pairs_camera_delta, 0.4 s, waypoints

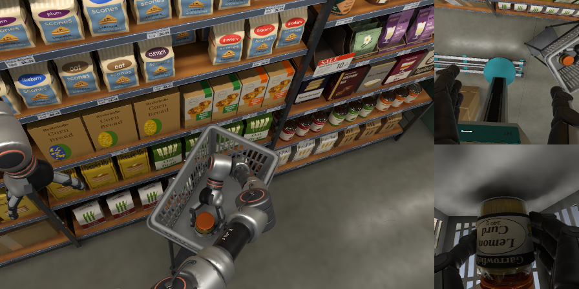R -43 299 1355, -22 97 12, 97 23 -5, 65, tips 0 -45 145, 23 38 147, 0 38 146, -23 34 146. L -393 118 851, -7 51 86, 93 -28 25, 126, tips 0 76 145, 23 -74 147, 0 -74 147, -23 -74 147. Camera 2050, 7 -51 -86

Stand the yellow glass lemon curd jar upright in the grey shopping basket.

R: position x=-1 y=+4 z=+8 grip=-15 thumb thumb_x=+0 thumb_y=+29 thumb_z=-6 index index_x=+0 index_y=-18 index_z=-3 middle middle_x=+0 middle_y=-18 middle_z=-3 ring ring_x=+0 ring_y=-16 ring_z=-3 | L: position x=+0 y=+0 z=+0
